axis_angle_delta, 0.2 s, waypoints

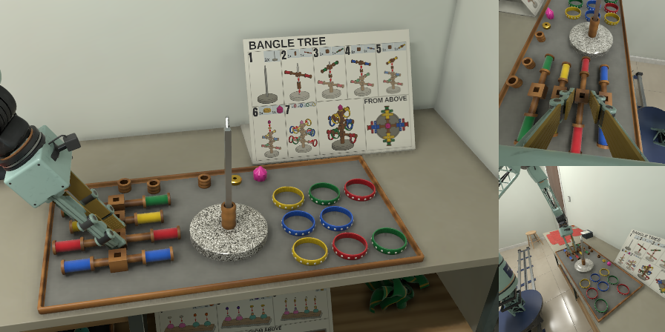R 720 -106 846, 0 -53 -85, -100 0 0, 40. Camera -222 -197 1642, 80 -16 -57, -19 -98 1

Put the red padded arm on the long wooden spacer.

position: 0.0 0.0 0.0; rotation: 0.63 -0.62 0.47 0.3; gripper: 2.5
